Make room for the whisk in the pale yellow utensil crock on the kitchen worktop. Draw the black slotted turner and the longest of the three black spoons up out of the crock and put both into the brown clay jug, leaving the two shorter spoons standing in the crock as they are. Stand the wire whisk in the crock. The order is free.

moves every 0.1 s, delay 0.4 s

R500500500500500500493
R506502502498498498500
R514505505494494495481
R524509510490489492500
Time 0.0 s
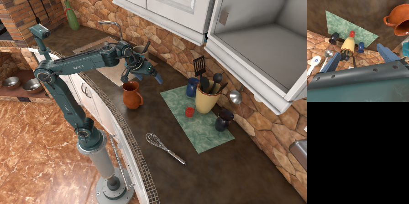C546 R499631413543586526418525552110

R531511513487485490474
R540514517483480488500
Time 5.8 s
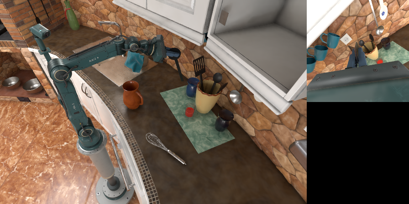C546 R530609438589538527514533407006

R467506509498488515500
R469507509498489512500
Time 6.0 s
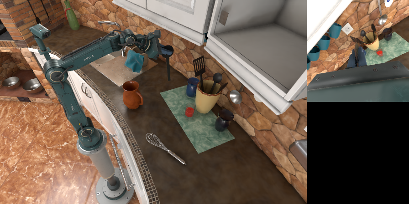C546 R521608441578551535519534408006

R470508510498489510500
R473509511499489507500
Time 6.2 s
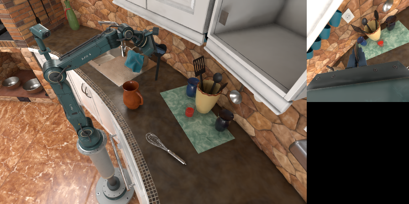C546 R512609443566562542524536410006

R479510510499490505500
R487506507
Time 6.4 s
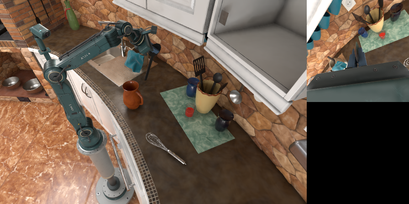C546 R505610445555569546528537411006

R496503503500498502500
hold
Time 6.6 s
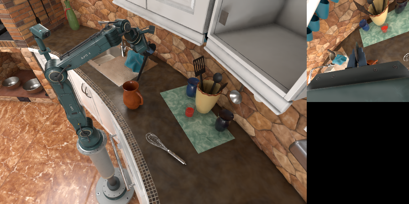C546 R498611446547574549532537413006

hold
hold
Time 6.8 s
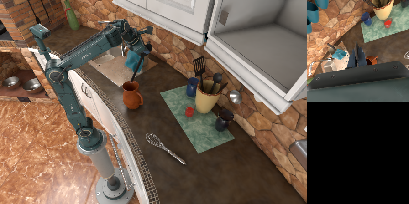C546 R493613448541576551537537415006

R495506504499498497500
R490513508497496493500
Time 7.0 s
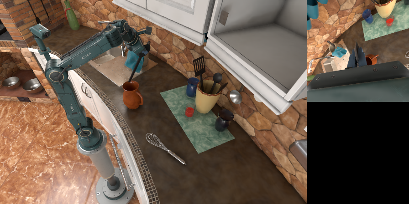C546 R492613449539576552538538416006

R484519511496494490500
R481523513495493489500
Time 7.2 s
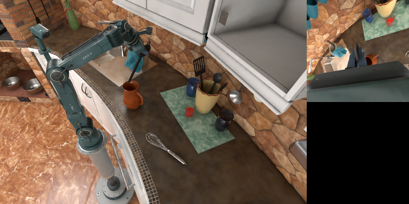C546 R492614449538576552538538416006

R476529518494489487500
R471535522492484484500
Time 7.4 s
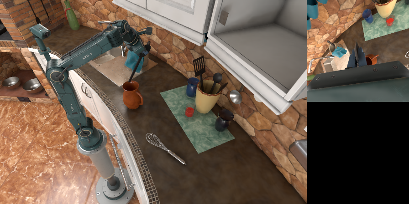C546 R492614450539576552540537416006

R466541524491481482500
R462544526489479482500
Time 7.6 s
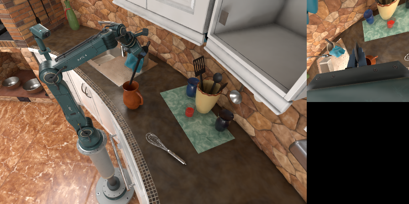C546 R489618452542575552545532417006

R461545526488480483500
R463543524488482484500
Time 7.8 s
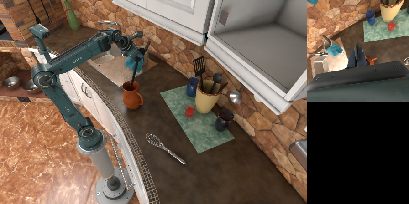C546 R484624455545573552554524419006

R466541521489484485500
R470538518490487487500
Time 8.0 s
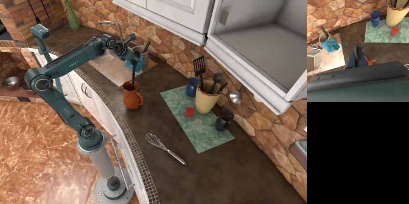C546 R477632461548570553567511426006

R475532515492491489500
R480525512493494491500
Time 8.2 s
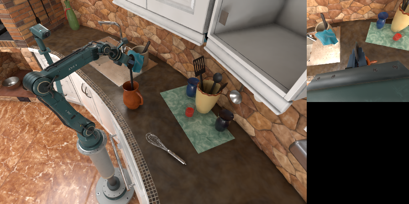C546 R469642466549568555577496437006

R486517507495496494500
R492510504497498497500
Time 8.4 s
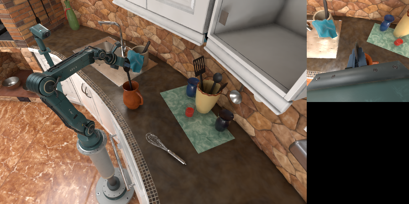C546 R462651470550567555583481447006

R496506502
R498503501499500500535
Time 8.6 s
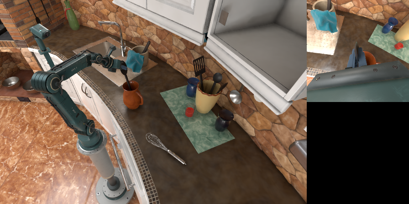C546 R456658474552566554584471454006

hold
R500501500500500500500
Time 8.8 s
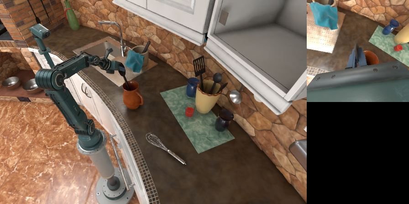C546 R453662475554565553584465458006

hold
hold
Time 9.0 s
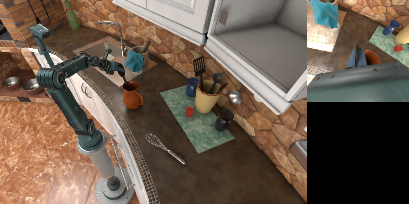C546 R452663476554565553584464459006

hold
hold
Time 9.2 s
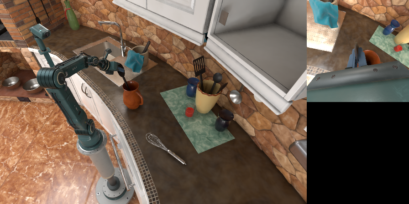C546 R452663476554565553584464459009

hold
R494494493498500501500
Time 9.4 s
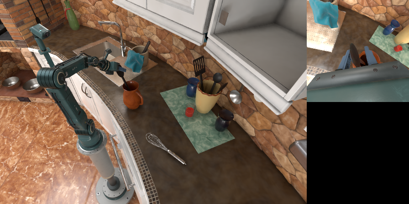C546 R452663476554565553584464459041

R487489485494501503500
R485493477487501508500
R488503471480501512500
R493507466476501516500
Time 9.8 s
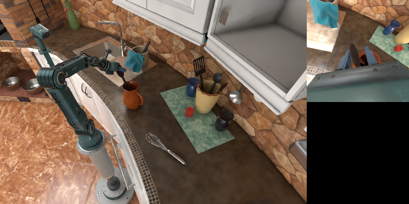C546 R452663476554565553584464459041

R499507465476501517503
R516503470481502515500
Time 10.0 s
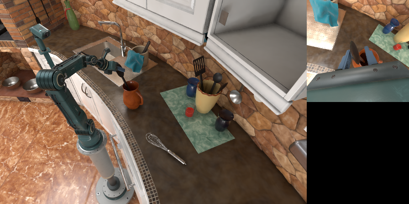C546 R450661473553568550584464460041

R533499477487504512506
R549495488496506506500
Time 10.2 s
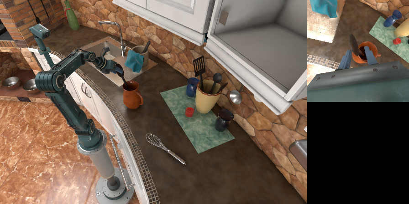C546 R447661467548578540587465464041

R559492499503507501508
R564491506508507497500
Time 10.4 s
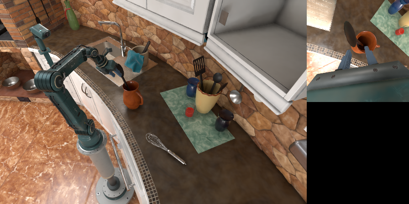C546 R447663460538589525590470469041

R565490509510508494500
R565489511510508493500
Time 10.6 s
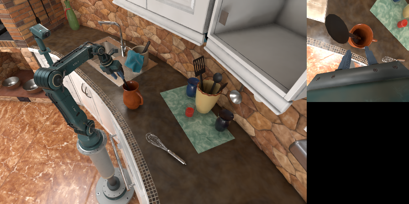C546 R453662455530594516592476470041

R566489512510508492500
R566489511510508492500
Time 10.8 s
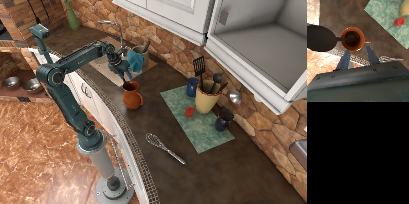C546 R465661455529594516591478465049

R566489510509509492503
R566488510508509491500
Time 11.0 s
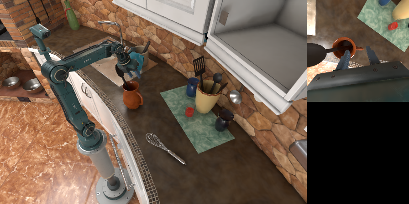C546 R478659456533592520588477459049

R566488510508509490500
R566488509507509490500
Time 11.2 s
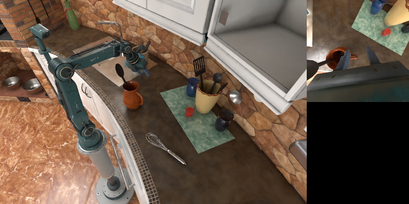C546 R492656459539589524585476452049

R566487508507509490500
R565487508507509489500
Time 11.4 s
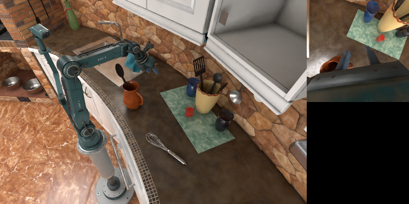C546 R505654460545585527580475446049

R561487507506509489500
R554488506505508490500
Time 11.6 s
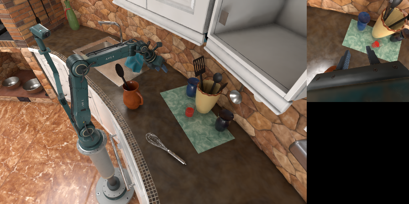C546 R519652462552581529575474439050

R546489505504507490500
R537491504503506492500
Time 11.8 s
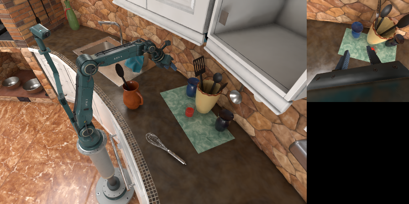C546 R533649464558576529569472434052

R527493504503504494500
R515496502502502496500
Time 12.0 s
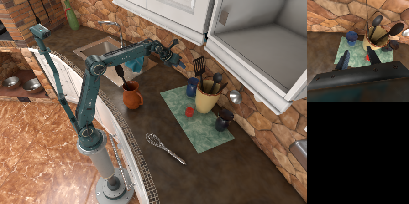C546 R546647465565570528563470428052

R505498501
hold
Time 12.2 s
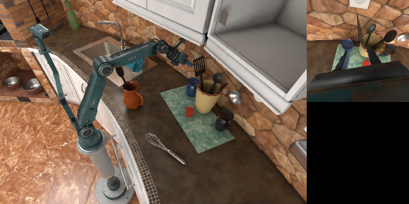C546 R556644466571565526557468424052

R500500501
hold
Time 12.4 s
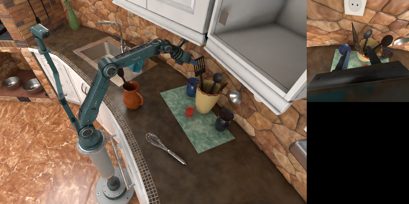C546 R562643467574562525553467422052

R504504502
R511509504
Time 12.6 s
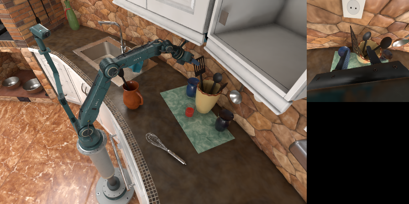C546 R563643467576560525552467421052

R518515506
R520516507
R518515506
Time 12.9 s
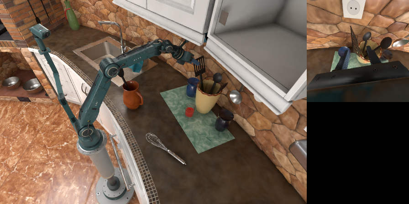C546 R563642467576560525552467421052

R513510504
R509507503500500499460
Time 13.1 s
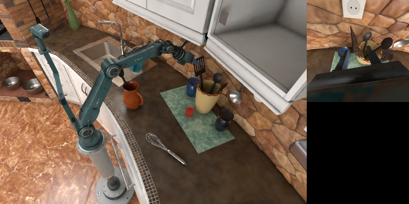C546 R565644468576560525552467421052

R505503502500500499460
R502502501500500500460
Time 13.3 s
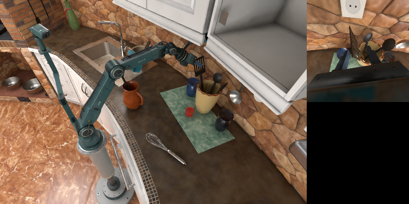C546 R569648469576560525552467421052

R500500500500500500460
R500500499500500500480
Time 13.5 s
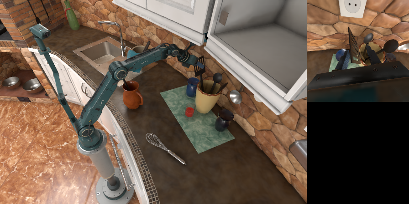C546 R572650470576560525552467421052

hold
hold
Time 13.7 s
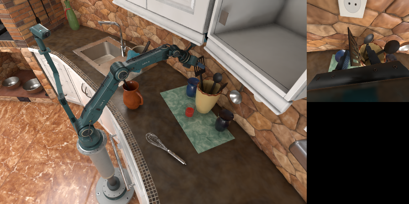C546 R573651470576560525552467421042

hold
hold
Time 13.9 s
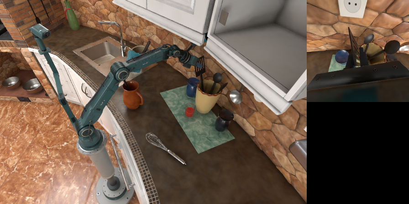C546 R574651470576560525552467421012

R492494500500498498500
R484487498500495496500
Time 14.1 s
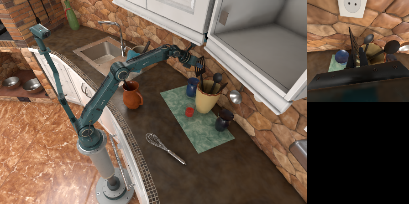C546 R574651470576560525552467421006

R477479496500492493500
R474478494499490492500
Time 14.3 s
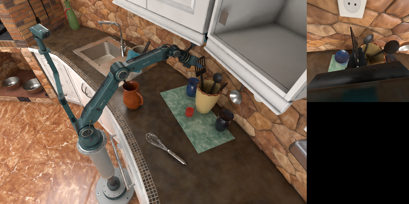C546 R574651470576560525552466422006

R470474493499489491500
R467473492498489491500
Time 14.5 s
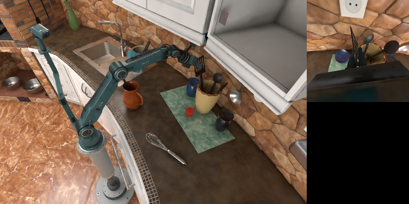C546 R571649470577558526553465423006

R464471492498489490500
R461470491498488489500
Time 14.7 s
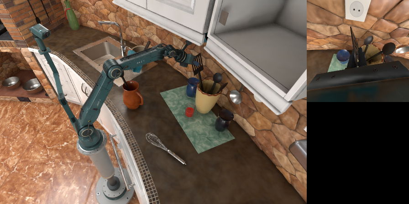C546 R567645469578554531556462426006

R458468489498488488500
R456468488498488489500
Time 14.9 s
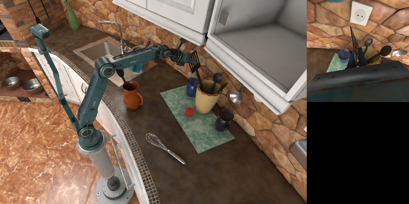C546 R560640468579549537559458431006

R455469488499488491500
R456470488500489494500
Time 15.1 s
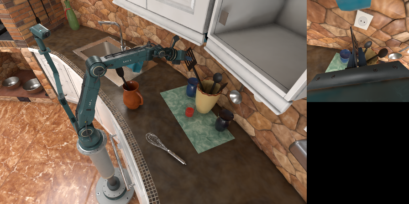C546 R553634466579543543560452436006

R459474489500490498500
R462477490501491501500
